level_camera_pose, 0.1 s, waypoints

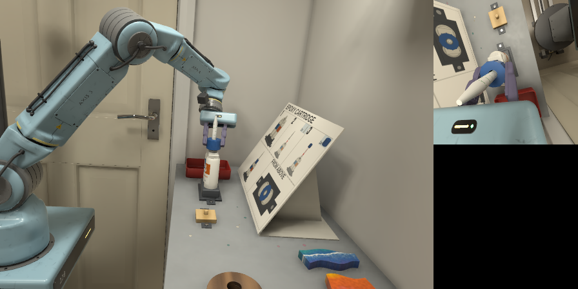R -8 213 820, -2 81 -58, -100 0 3, 38. Camera 1222, 2 26 97, 100 -9 0
R498553455498581442400500503038

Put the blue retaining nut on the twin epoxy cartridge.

R499554457475581446409500542000
